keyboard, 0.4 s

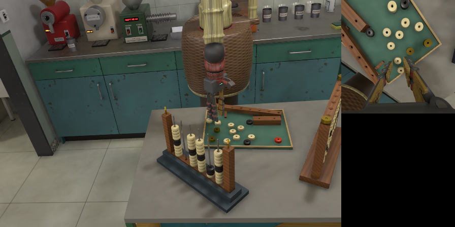R 109 716 1067, 0 100 1, -75 0 -66, 35. Base. Camera 781, -7 54 84, 99 12 0

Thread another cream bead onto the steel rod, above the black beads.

> f23
